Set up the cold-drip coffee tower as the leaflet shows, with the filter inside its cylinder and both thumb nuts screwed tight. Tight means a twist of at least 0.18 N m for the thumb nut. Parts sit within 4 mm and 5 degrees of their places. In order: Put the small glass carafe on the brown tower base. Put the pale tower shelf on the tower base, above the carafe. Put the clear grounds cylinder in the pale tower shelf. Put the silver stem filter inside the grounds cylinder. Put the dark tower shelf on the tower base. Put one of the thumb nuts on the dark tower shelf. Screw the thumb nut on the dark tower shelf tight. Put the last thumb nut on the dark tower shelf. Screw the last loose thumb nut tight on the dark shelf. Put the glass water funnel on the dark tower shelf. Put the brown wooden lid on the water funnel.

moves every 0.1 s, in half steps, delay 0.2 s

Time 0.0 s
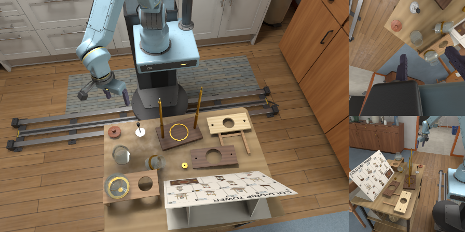C560 R436682375504599488590492458072e466583438

hold
R502502496496494503500
R502508492493484505500
R503514488490468511500
R503518484488452516500
R508520479486442520500
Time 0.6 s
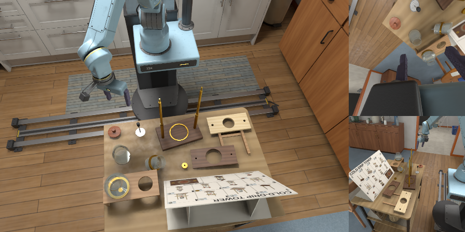C560 R437684373501599484595494470072e466583438

R509522478487436522500
R508522479489434523500
R508522479490434524500
R508524479492434525500
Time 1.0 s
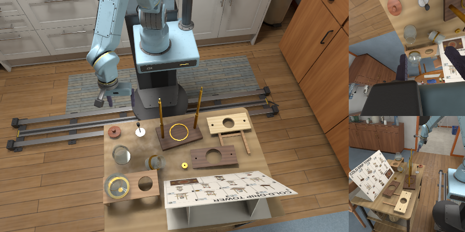C560 R438689368495596474598510518072e464584437

R509524478494432526500
R510524480496432527500
R510526480497432530500
R511526478499432530500
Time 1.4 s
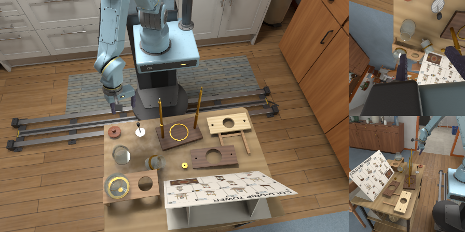C560 R440694364491593466573530562072e461586434

R508526479499432529500
R508528479502430528500
R510530480502430528500
R511532478502430528500
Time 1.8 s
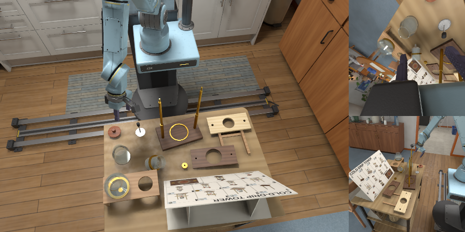C560 R442701359491591460515541590072e458589429

R509532482504430529500
R509530482503430530500
R509530482503430530500
R509532482504430529500
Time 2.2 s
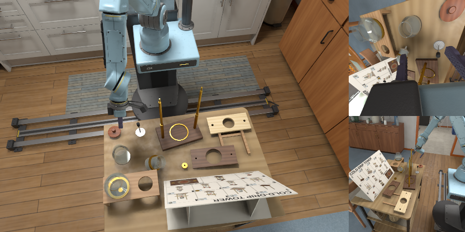C560 R445708354493590457458536583072e456594423

R507532481504430529500
R506532483504430529500
R505534485504432529500
R503534484502434528500
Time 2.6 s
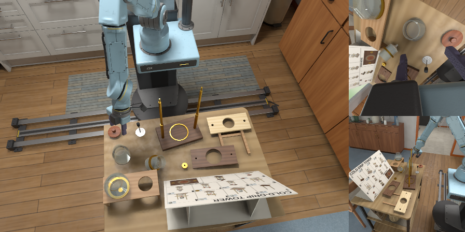C560 R446714351495590457419521554072e454600417

R503534484501436525500
R502528487501448521500
R500522491502464514500
R503512495501480507500
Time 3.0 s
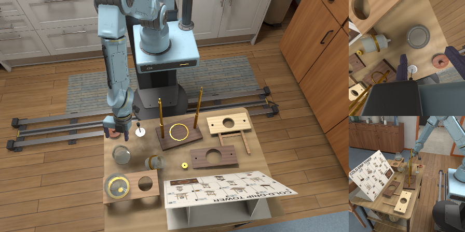C560 R446722347499590457400502508072e452605412

hold
R498500499
hold
hold
hold
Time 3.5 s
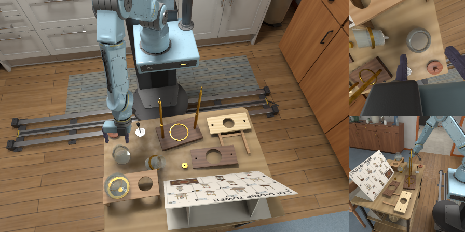C560 R447723347499591457400500502072e451607411

R499514493
R496530485
R496544480502500501500
R495548478
R494544481
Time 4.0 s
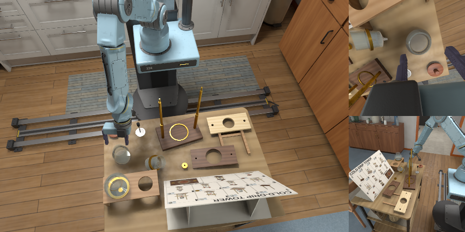C560 R446727345499591458400500502072e451612406

R493536483
R496520489
R498510495
hold
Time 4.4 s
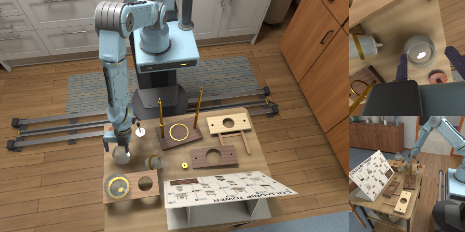C560 R445736341499591458400500502072e451619401

R498502499500500500470
hold
hold
hold
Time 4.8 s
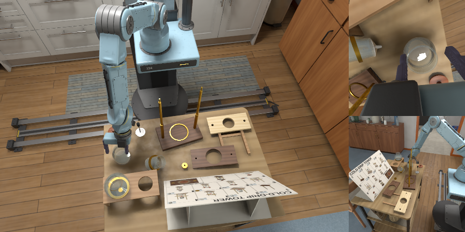C560 R445737340499591458400500502061e451619401

hold
hold
hold
hold
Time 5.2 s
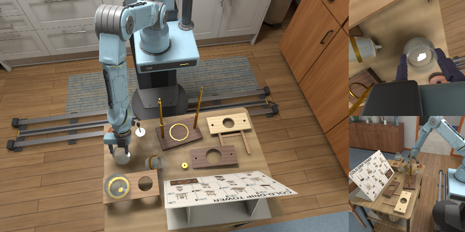C560 R445737340499591458400500502052e451619401

R498488499
R498474499
R500468500
R502474501
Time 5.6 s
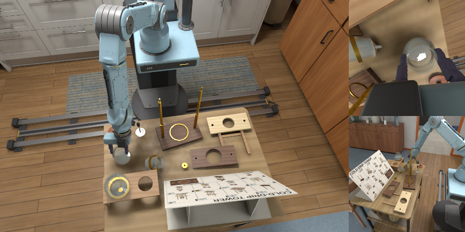C560 R444735340499591458400500502052e449617403

hold
hold
R500500500
hold
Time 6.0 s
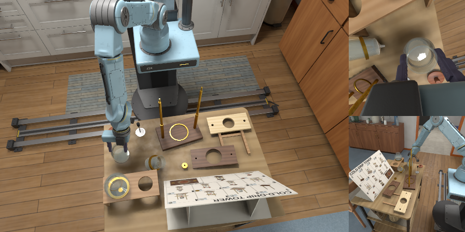C560 R444731340499591458400500502052e448615405

hold
R503482504499500502500
R505460512498498504500
R515440528497498505500
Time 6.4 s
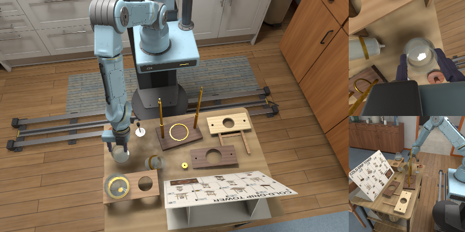C560 R445730341499591458400500502052e448614405

R524434543496498505500
R535432557
R543438568499498502500
R550448571501496503500
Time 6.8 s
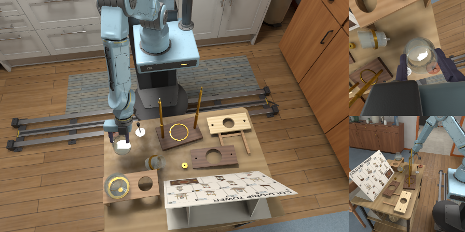C560 R451714351497589455400497501052e457601415

R560456574502494501500
R567468573503492499500
R570480570505490498500
R579492565506488496500
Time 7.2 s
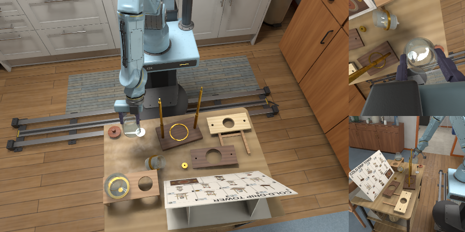C560 R462706365498590456400496497052e470589428

R586502562506486496500
R590514553506484496500
R592524545504480495500
R592532534504478495500
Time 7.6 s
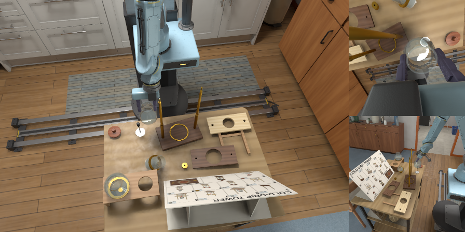C560 R483707379506592460401500485051e480586434

R592538521504476497500e568524480
R581544497500474500500
R570546476497472501500
R551548458495474502500
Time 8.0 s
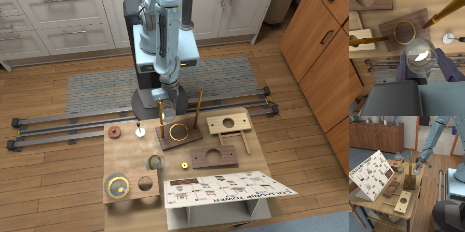C560 R502716381514592464406501466051e495591430

R533546451493478501500
R515540465496484500500
R503532484498492499500
R500516496500498500500
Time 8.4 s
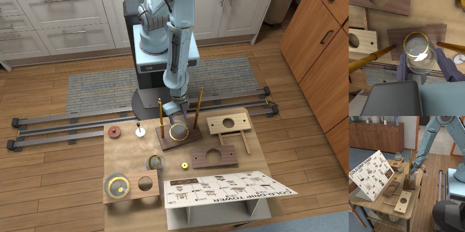C560 R508725373519591463412500452051e502601419

hold
hold
hold
hold
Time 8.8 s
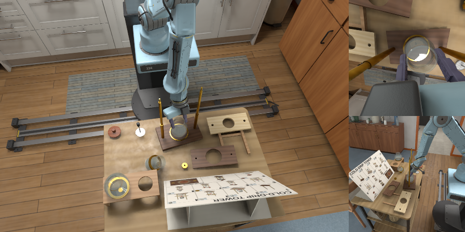C560 R508727373520591463412500452051e502603418

hold
R500500500
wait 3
R503512499
R504522500
R503522499
R500514500
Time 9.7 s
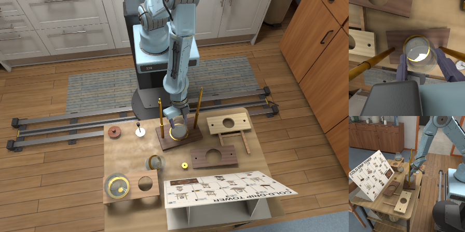C560 R509729373520591464412500452051e504605416

R500510500
R500508500
hold
hold
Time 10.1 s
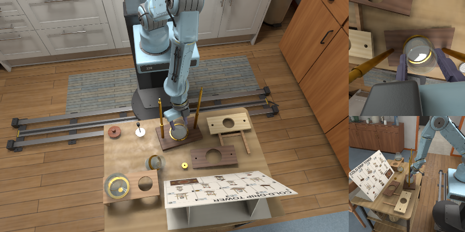C560 R509732373519591463412499452051e506607415

hold
R501506498501500498515
hold
hold
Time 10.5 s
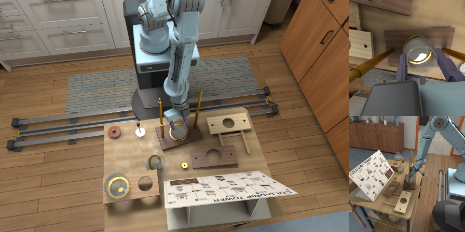C560 R509732373520591463412500452054e505607414

hold
hold
R498502499
hold
hold
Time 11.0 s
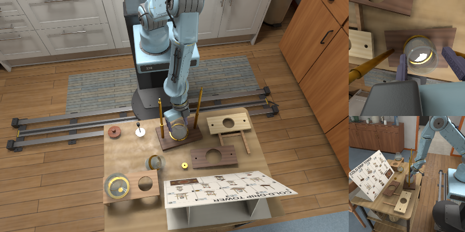C560 R509732373520591463412500452067e505607414

R499490506
R498476513
R497460521499498502500
R497452525498496504500
R508454537499488506500
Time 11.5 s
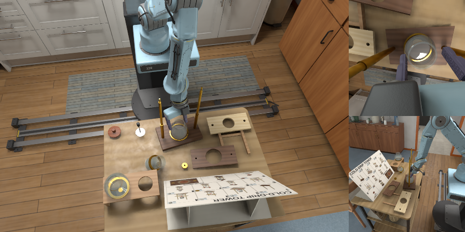C560 R509727375520591463412500452067e504603418

R525458550499480511466
R545466562501474516500
R560476569505470518500
R571488568506468519500
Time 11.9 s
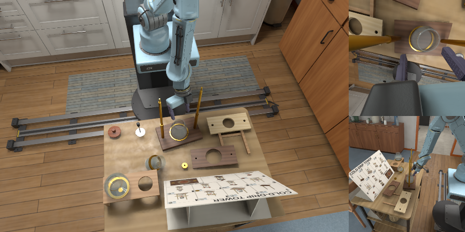C560 R514718386518592465420493440058e506594431

R578498560508468520500
R587514545507462521500
R590526526507454521500
R591538509507448521500
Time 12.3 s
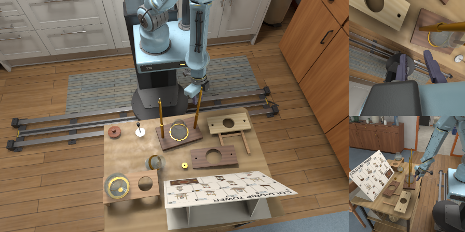C560 R531717399511596474440486421033e514592440

R588546494508444520500e509552431
R580554486511442519500
R574560480513440515500
R559562484516446512500
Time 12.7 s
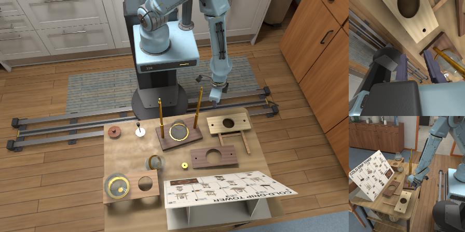C560 R550727399504599484480485403033e518604426

R541560489519456511500
R521546493517472506500
R510532498513484502500
hold
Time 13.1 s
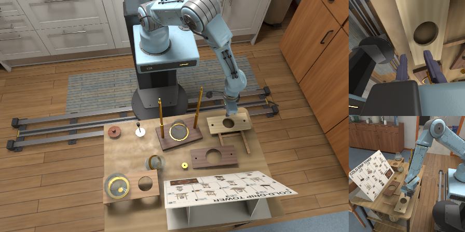C560 R560740396499600498514498401033e517620410

R500504500
hold
hold
hold
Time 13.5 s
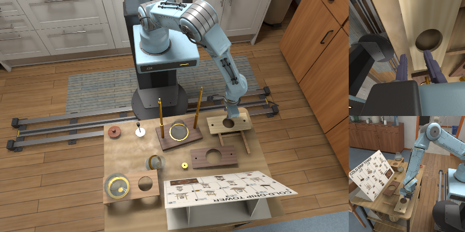C560 R560741396500600500516500401033e517622408

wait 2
R505516498
R511532496502502501500
R509542495
R505538494
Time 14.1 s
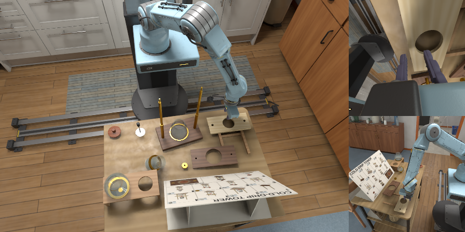C560 R561745396499600500515500401033e518625407

R502524496
R500512496
R499504497
hold
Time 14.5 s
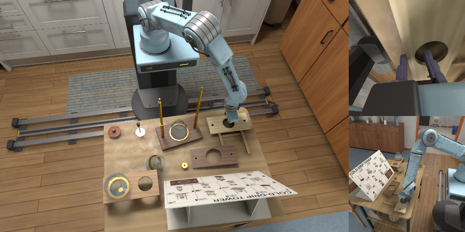C560 R561750395499600501515501401033e520630406

R500502500500500500475
hold
R500500500
hold
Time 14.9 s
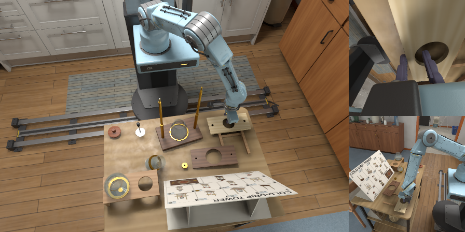C560 R561751394499600501515501401019e520631406

hold
hold
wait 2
R500486500
R500474500
